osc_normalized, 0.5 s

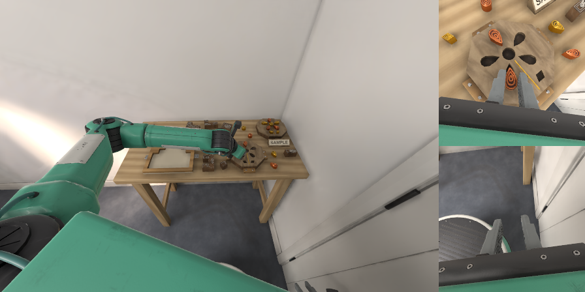R 256 -263 627, 59 26 -76, 43 -90 2, 30. L 634 81 874, 57 -31 -76, -48 -88 0, 20. Base. Head 18 45. Camera 130 26 1416, 67 22 -71, 31 -95 0

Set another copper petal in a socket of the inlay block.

[0.000, 0.000, 0.000, 0.000, 0.000, 0.000, 0.46, 0.077, -0.047, -0.088, 0.003, -0.010, -0.001, 0.73, 0.000, 0.000, 0.000, 0.000, 0.000]
